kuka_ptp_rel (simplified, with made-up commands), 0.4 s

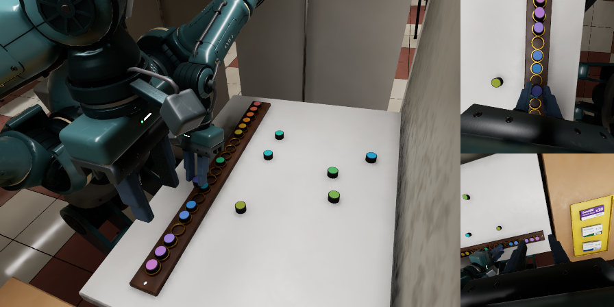R joints 154 48 -125 87 -51 109 -148, 400 -311 280, 0 0 -100, 0 -100 0, 44. L joints 126 6 -104 111 125 -56 -7, 289 -94 72, -5 -25 -97, -99 17 1, 22. Torso joints 249. Base. Camera 607 -492 532, -38 67 -63, 91 40 -12

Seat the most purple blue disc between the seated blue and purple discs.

R: PTP_REL {A1 0.01, A2 0.04, A3 -0.01, A4 0.12, A5 -0.01, A6 -0.05, A7 0.06}
L: PTP_REL {A1 0.07, A2 -14.55, A3 0.82, A4 -13.72, A5 1.13, A6 0.49, A7 8.15}
L: GRIP(15.4)
